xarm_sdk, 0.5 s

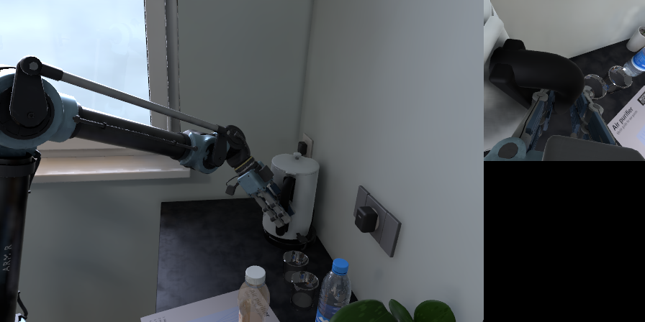R 891 311 149, 59 -35 -72, -56 -82 -6, 28. Camera 601 -517 671, 18 90 -39, 98 -18 4
arm.set_servo_cartesian([891.1, 311.1, 149.0, -174.9, -43.3, -38.0])
arm.set_gripper_position(200)

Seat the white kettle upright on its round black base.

arm.set_servo_cartesian([893.7, 311.7, 151.1, -171.5, -43.3, -40.2])
arm.set_gripper_position(0)
